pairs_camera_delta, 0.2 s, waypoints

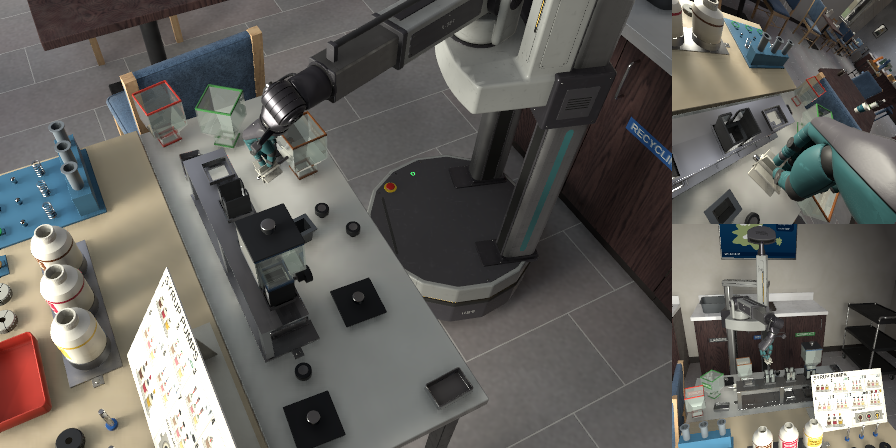R -156 -143 1437, 20 63 75, -75 -39 53, 0, tips 15 42 121, 24 55 121, 5 53 123, -8 29 64, -17 31 56. Base. Camera 1322, -1 -60 -80

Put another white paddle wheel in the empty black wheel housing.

position x=-37 y=+3 z=-26 rotation rx=+2.6 ry=+3.3 rz=+13.7 thumb thumb_x=+3 thumb_y=+19 thumb_z=-9 index index_x=-2 index_y=-8 index_z=-3 middle middle_x=+0 middle_y=-11 middle_z=-6 ring ring_x=+0 ring_y=+0 ring_z=-1 little little_x=+0 little_y=+0 little_z=+0 | base forward=+0 left=+0 turn_left=+0.0
